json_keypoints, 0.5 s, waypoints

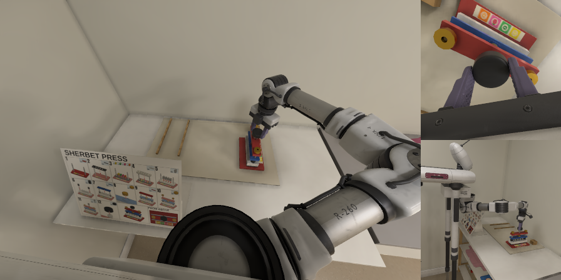R 722 -149 979, 0 0 -100, -75 -66 0, 48. Base. Head 7 50. Camera 246 9 1461, 64 8 -76, 12 -99 0
{"arm": {"points": [721.5, -148.6, 1098.9, 747.7, -126.2, 978.9, 696.4, -171.5, 978.8]}, "base": [0.0, 0.0, 0.000], "head": [0.122, 0.871]}

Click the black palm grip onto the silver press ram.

{"arm": {"points": [721.6, -149.1, 1093.8, 743.8, -129.8, 973.8, 700.0, -168.5, 973.7]}, "base": [-0.2, 0.1, 0.000]}
